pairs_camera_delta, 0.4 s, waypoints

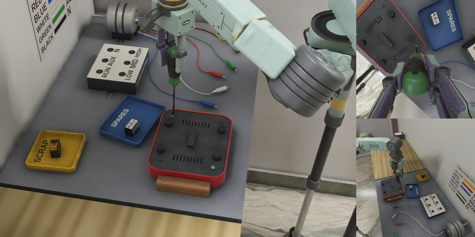R -10 -133 1114, 0 73 68, -64 -52 56, 31. Base. Camera 886, 0 -73 -68

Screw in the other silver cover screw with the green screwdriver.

position x=-2 y=-2 z=+2 rotation rx=-0.1 ry=-37.0 rz=-34.2 grip=-30 | base forward=+0 left=+0 turn_left=+0.0
